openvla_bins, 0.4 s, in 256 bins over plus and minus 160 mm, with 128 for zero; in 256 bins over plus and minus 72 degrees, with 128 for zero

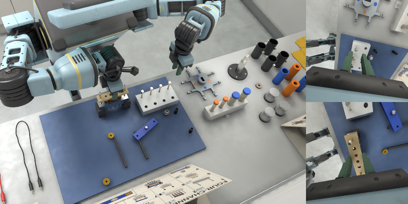R -162 -35 1099, -10 52 85, 41 80 -44, 29. L 100 -136 1143, -11 52 85, 42 80 -43, 24. Base. Camera 1066, 11 -52 -85

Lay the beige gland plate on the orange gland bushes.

127 134 138 128 128 128 44 128 128 128 128 128 128 56 128 128 128
